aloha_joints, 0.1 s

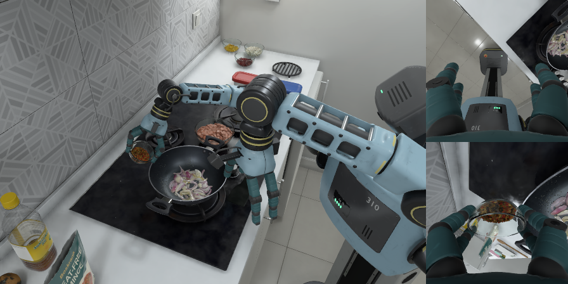R joints 53 80 -38 84 -88 72 19, 549 -499 1060, 54 16 -83, -81 37 -45, 62, tips 19 -40 131, 19 39 131, -19 43 131, -19 -43 131. L joints 152 -9 -126 55 -18 100 -40, 409 -49 1279, 0 0 -100, 0 -100 0, 112, tips 19 66 131, 19 -66 131, -19 -66 131, -19 66 131. Torso joints 702. Camera 668 344 1790, -31 -70 -64, -92 38 3
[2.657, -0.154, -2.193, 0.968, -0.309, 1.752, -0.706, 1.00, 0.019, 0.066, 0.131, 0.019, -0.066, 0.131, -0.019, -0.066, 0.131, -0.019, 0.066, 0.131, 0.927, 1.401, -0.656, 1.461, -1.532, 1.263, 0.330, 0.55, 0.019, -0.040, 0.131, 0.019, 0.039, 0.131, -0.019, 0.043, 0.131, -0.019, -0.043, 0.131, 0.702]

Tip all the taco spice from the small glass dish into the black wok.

[2.657, -0.154, -2.193, 0.969, -0.309, 1.752, -0.706, 1.00, 0.019, 0.066, 0.131, 0.019, -0.066, 0.131, -0.019, -0.066, 0.131, -0.019, 0.066, 0.131, 0.981, 1.332, -0.653, 1.381, -1.550, 1.366, 0.129, 0.42, 0.019, -0.028, 0.130, 0.019, 0.019, 0.128, -0.019, 0.022, 0.130, -0.019, -0.021, 0.129, 0.702]
